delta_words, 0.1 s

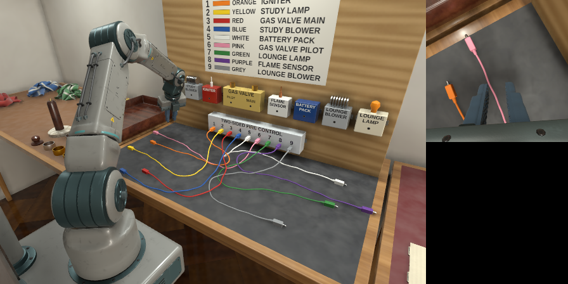R -201 427 1077, -20 92 34, 86 -1 52, 22. Base. Camera 528, -1 46 89, 100 3 0

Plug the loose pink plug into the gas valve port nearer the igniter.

R left 39 down 14 away 26 ccw 10 B500500500
